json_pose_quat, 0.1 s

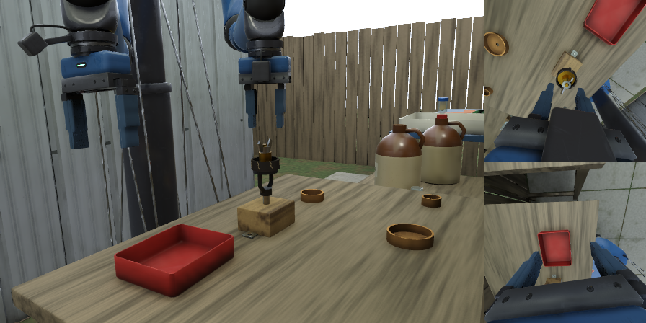R 411 -442 223, 8 -5 -100, -97 -25 -6, 94. L 473 -129 222, -1 0 -100, -89 -46 1, 45. Base. Camera 955 -736 303, -66 73 -20, 75 66 -4
{"right": {"position": [0.411, -0.442, 0.223], "rotation": [0.005, -0.789, 0.613, -0.044], "gripper": 0.094}, "left": {"position": [0.473, -0.129, 0.222], "rotation": [0.003, 0.856, -0.518, -0.001], "gripper": 0.045}, "base": [0.000, 0.000, 0.000]}

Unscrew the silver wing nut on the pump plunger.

{"left": {"position": [0.468, -0.126, 0.207], "rotation": [-0.001, 0.856, -0.518, -0.001]}}
